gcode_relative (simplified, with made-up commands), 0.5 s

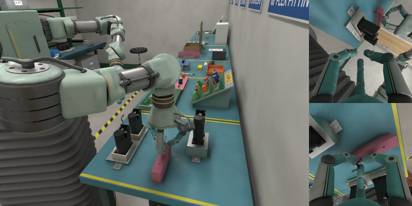R 552 -254 53, 0 0 -100, -99 -16 0, 16, tips 0 -16 132, 13 8 133, -14 8 133. L 392 -29 122, 7 -83 -55, 85 -24 47, 20, tips 0 18 146, 15 -9 147, -15 -9 146. Camera 515 -701 438, 2 89 -46, 100 -6 -5

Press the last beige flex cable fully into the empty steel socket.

T1 G91 G1 X-2.1 Y0.1 Z-10.2 A0.0 B0.0 C0.0 S15.5
T2 G91 G1 X0.0 Y0.0 Z0.0 A0.0 B0.0 C0.0 S20.1
